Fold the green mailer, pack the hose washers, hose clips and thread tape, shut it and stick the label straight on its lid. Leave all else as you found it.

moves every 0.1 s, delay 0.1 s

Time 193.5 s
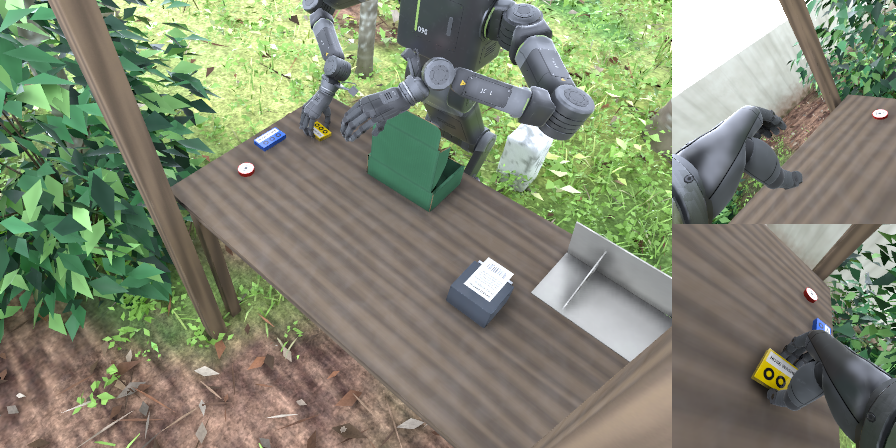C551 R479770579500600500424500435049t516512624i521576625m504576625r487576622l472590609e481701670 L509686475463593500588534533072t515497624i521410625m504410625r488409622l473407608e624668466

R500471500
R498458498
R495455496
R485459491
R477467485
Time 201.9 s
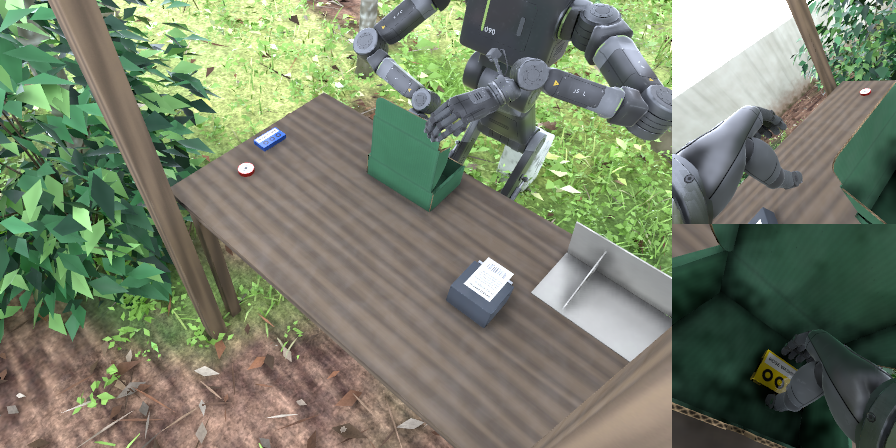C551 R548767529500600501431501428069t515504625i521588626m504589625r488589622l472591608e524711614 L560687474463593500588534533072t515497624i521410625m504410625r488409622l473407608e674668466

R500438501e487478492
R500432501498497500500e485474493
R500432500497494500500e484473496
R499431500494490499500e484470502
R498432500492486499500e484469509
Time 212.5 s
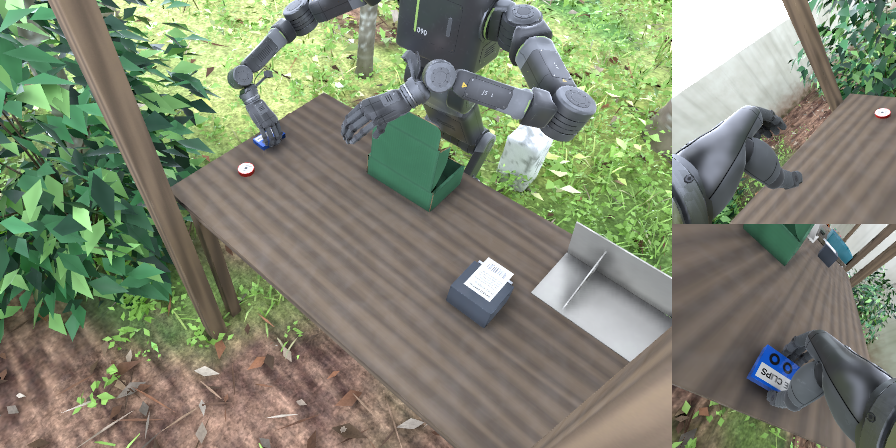C551 R437769570500600500570500429053t515510624i521579625m504579625r487579622l473575609e466697640 L511687472464593500588534533072t515497624i521410625m504410625r488409622l473407608e626667465

R501449500e493478512 L550499475502500496500
R501451501e494480510 L553498472502501496500
R501462501e496485507 L552498472502501496500
R501478500e498492503 L551499472502500496500
L550499473502500495500
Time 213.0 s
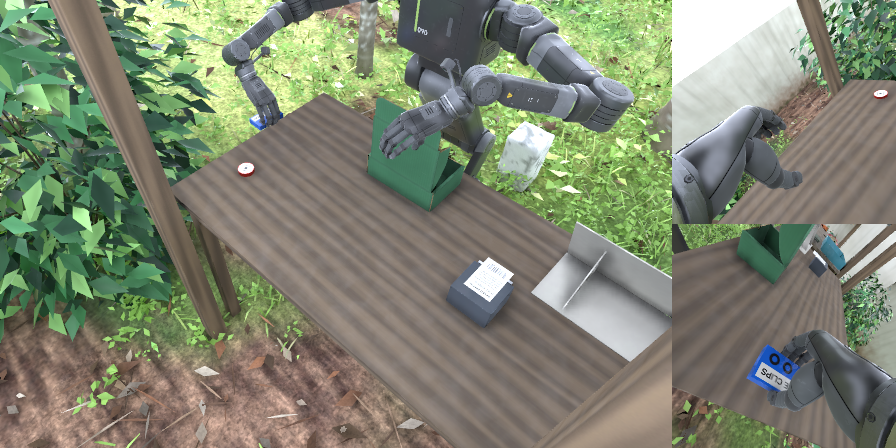C551 R437747570500600500570500429053t515510624i521579625m504579625r487579622l473575609e463688646 L535686459470595504590527534072t515497624i521410625m504410625r488409622l473407608e648664471

L544499477501500496500
L535499482501500497500
L520499489
L507499496
hold
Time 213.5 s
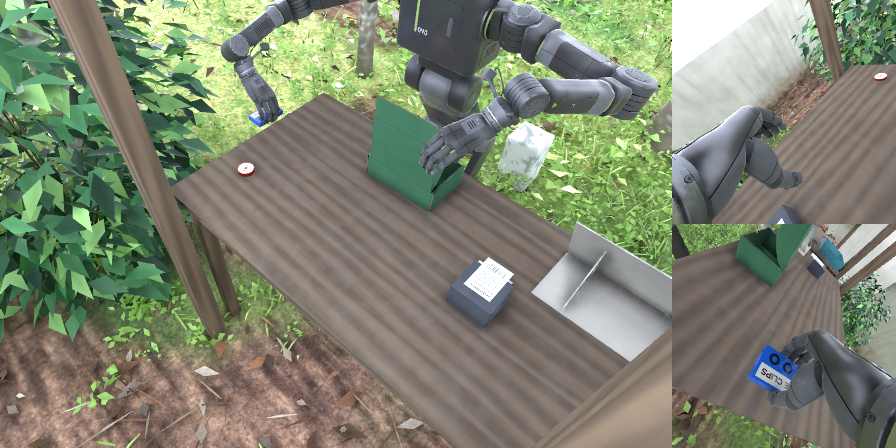C551 R437745570500600500570500429053t515510624i521579625m504579625r487579622l473575609e463687646 L554686448475597506591522535072t515497624i521410625m504410625r488409622l473407608e661662477

hold
hold
hold
hold
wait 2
B497503500
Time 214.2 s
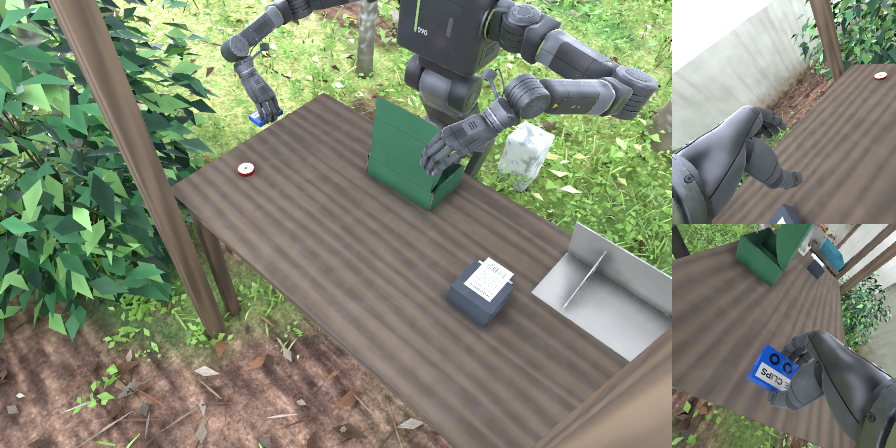C551 R437745570500600500570500429053t515510624i521579625m504579625r487579622l473575609e463687646 L555686448475597506591521535072t515497624i521410625m504410625r488409622l473407608e661662477

Rt498515498r501497499 B488512501
B477523501
L508498501 B468532502
B466535502
B469531502
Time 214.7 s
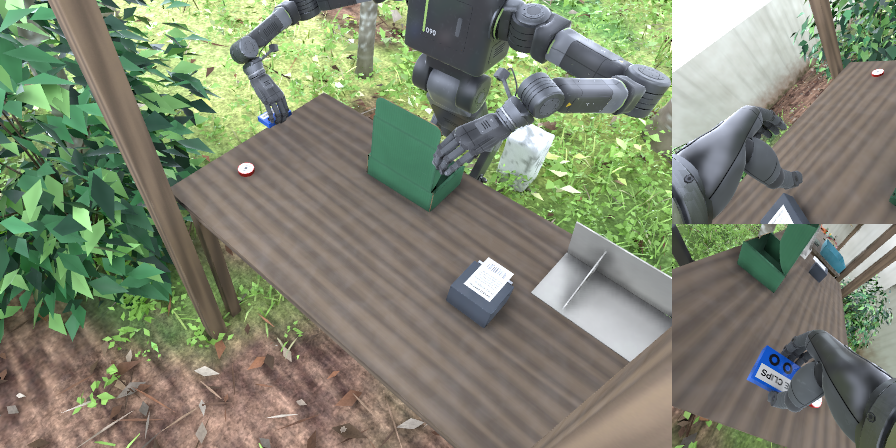C551 R448745570500600500570500429053t514510624i521578625m504579625r488579621l473575609e474687646 L565686448476597506591521535072t515497624i521410625m504410625r488409622l473407608e674662478

Rt501516499i499492499m500496500 B478522501
hold
hold
hold
hold
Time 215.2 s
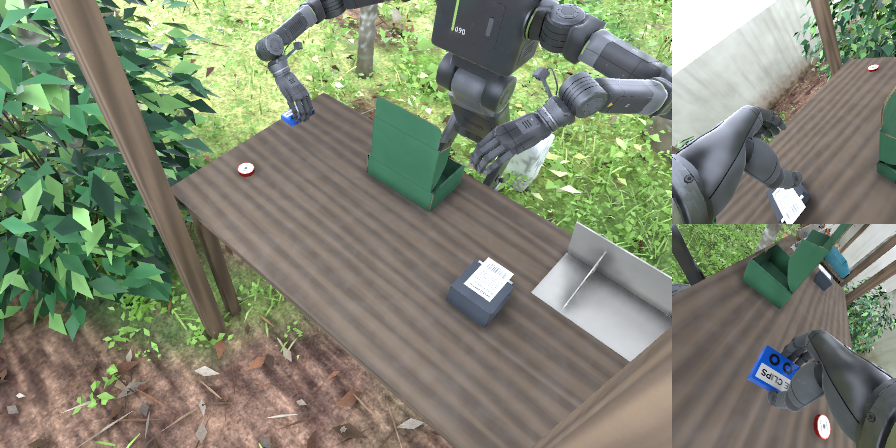C551 R463744570500600500571500429053t515510624i520578625m504579625r488579621l473575609e487687645 L581686448475597505591522535072t515497624i521410625m504410625r488409622l473407608e686662478

L507499500500500500500
hold
hold
L500499500
hold
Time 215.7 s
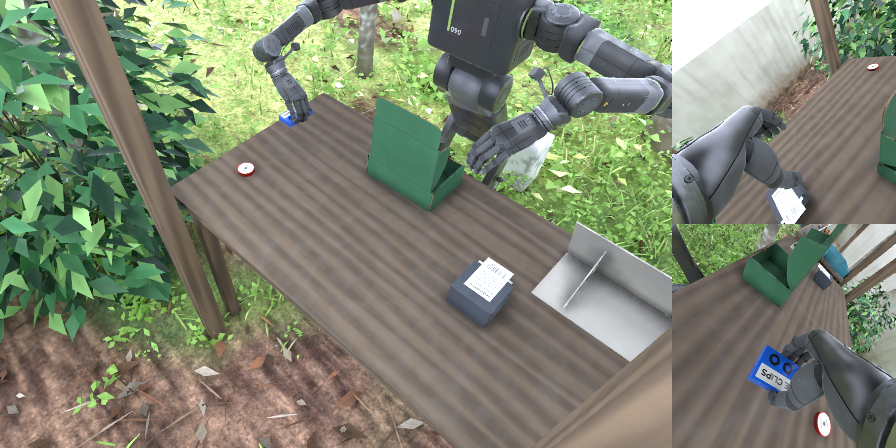C551 R463744570500600500571500429053t515510624i520578625m504579625r488579621l473575609e487687645 L581686448476597506591521535072t515497624i521410625m504410625r488409622l473407608e686662478

hold
R500496501
R501481501
R501464500
R501447500
